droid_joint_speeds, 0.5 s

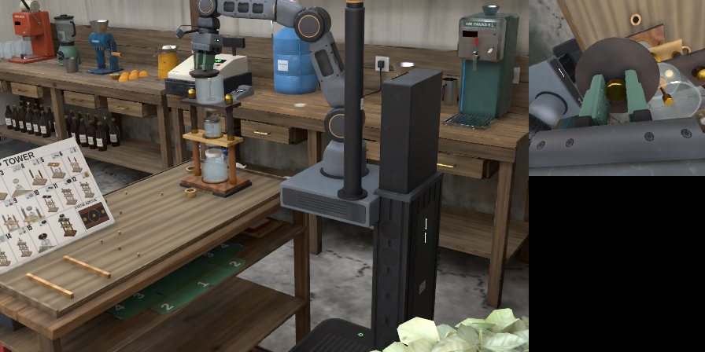R joints -17 12 75 11 88 117, 482 167 468, 3 20 -98, 98 -17 0, 22. Torso joints 575. Base. Camera -890 1695 833, 56 -75 -34, -81 -59 -4

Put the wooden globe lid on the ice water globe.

[0.42, 0.20, -0.22, 0.03, 0.09, -0.41, 1.00, 0.000, 0.000, 0.000, 0.000]
